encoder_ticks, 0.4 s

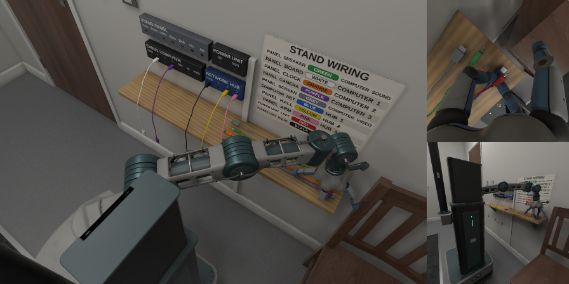R joints 118 19 70 29 3 72 132, -458 -542 797, -14 -10 -99, 4 99 -11, 6, tips 0 -16 154, 97 0 156, 0 9 152, -126 0 136. Torso joints 492. Base. Camera -399 66 1693, 35 -50 -80, -82 -58 0
3396,2259,2841,2374,2084,2865,3555,6,0,-16,154,97,0,156,0,9,152,-126,0,136,492,0,0,2048

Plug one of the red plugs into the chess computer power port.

3401,2263,2849,2373,2050,2858,3579,0,0,-1,146,97,0,156,0,-13,136,-126,0,136,492,0,0,2048
